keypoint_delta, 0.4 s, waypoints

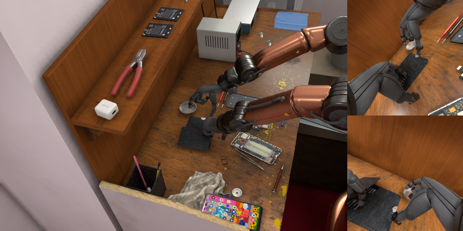R -23 919 860, -36 84 -42, -89 -17 42, 48, tips 12 -2 103, 12 80 104, 5 37 62, -8 34 55. L 15 938 759, 1 99 14, 87 6 -48, 36, tips 13 -6 104, 13 -73 105, 5 -37 62, -9 -34 56. Camera 962, -10 73 67, 99 13 0

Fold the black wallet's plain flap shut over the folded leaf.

R516501512514497494519507486t500500500m500500499r500500500 L500506505498499501505501495t499500500i501500500m500500501r500500500
